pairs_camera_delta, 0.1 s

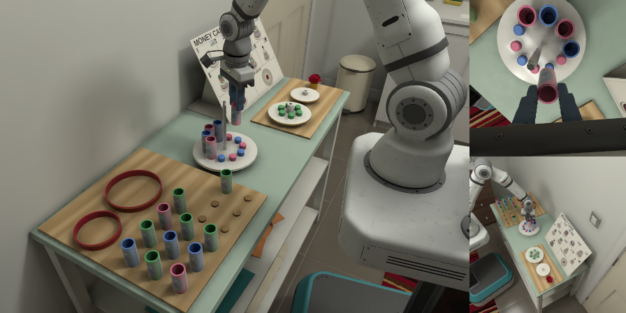R 5 -152 1051, 0 79 61, -49 -53 69, 27. Base. Camera 1447, 0 -79 -62

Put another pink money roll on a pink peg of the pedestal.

position x=-23 y=-13 z=+16 rotation rx=+0.5 ry=+0.1 rz=+0.0 grip=-2 | base forward=+0 left=+0 turn_left=+0.0
